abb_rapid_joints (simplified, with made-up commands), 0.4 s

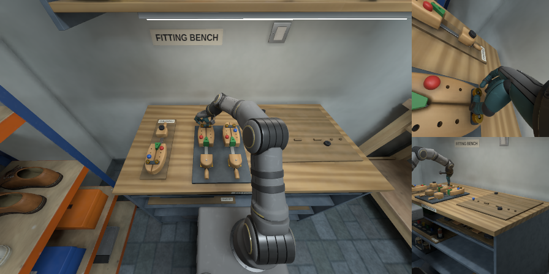R joints -2 40 12 77 29 42 -67, 583 180 62, 1 -1 -100, 52 85 0, 12, tips 14 22 91, 14 57 92, 6 36 62. Torso joints 474. Base. Head 0 49. Camera 18 159 623, 65 0 -76, 0 -100 0
MoveAbsJ [-2.1,39.5,11.7,77.1,29.5,41.9,-67.4], v10, fine, tool0;
g_MoveTo 11.6;
Set_thumb [13.9,22.4,90.6];
Set_index [14.2,56.8,91.9];
Set_middle [5.6,36.4,61.8];
Set_torso [474.0];
Set_base [0.0,0.0,0.0];
Set_head [0.1,49.4];

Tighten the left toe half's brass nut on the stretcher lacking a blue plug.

MoveAbsJ [-0.5,42.2,13.3,73.5,29.2,46.4,-71.8], v40, fine, tool0;
g_MoveTo 11.7;
Set_thumb [13.9,22.7,90.6];
Set_index [14.1,56.8,91.9];
Set_middle [5.7,36.6,61.8];
Set_base [0.0,0.1,0.0];
